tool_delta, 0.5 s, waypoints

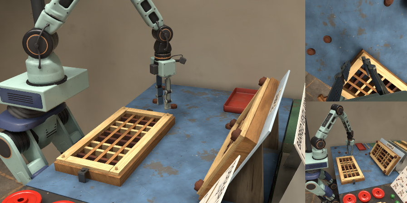R 26 567 1358, 0 100 0, 49 0 -87, 44. Base. Camera 658, -1 38 92, 100 3 0

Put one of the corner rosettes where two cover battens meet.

R610398516500500546500 B500500500
